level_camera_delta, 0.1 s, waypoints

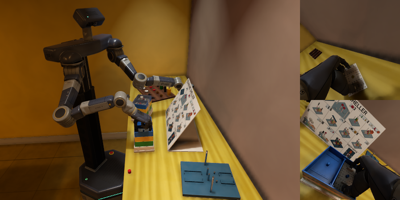R -49 664 918, -1 100 1, 100 1 6, 39, tips 15 10 124, 15 84 126, 6 44 65, -10 42 58, -22 41 52. L 316 775 1452, 21 97 -13, -54 0 -84, 32, tips 15 -14 125, 15 -79 125, 6 -44 64, -10 -41 57, -22 -42 52. Base. Camera 795, -1 46 89, 100 2 0

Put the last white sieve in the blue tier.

R502489500499499499507t499496501i500507500m500500500r500500500l500500500 L501486500500500500485t501488499i501512499m500499499r500500499l500500500 B500500500
